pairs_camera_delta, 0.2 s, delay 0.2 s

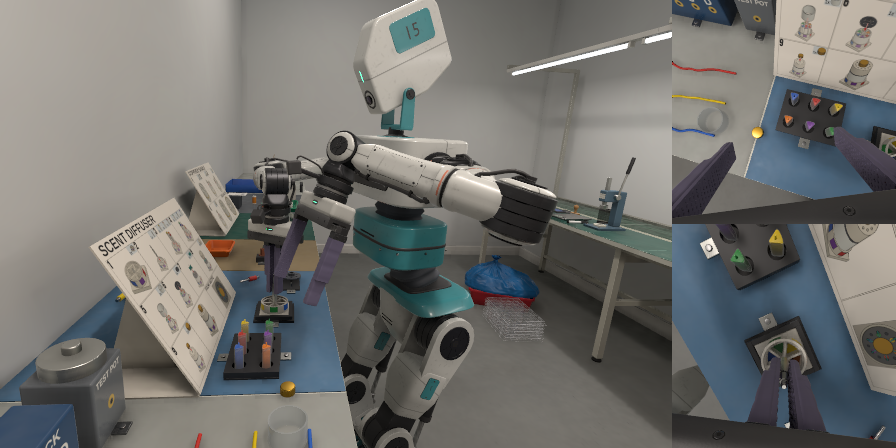R -150 154 943, -5 97 24, -89 -15 42, 11. L -74 109 708, -37 93 3, -49 -23 84, 128. Base. Camera 449, 5 -97 -24

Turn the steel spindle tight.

R: position x=+0 y=+0 z=+0 rotation rx=-2.4 ry=+49.8 rz=+12.0 grip=-11 | base forward=+0 left=+0 turn_left=+0.0
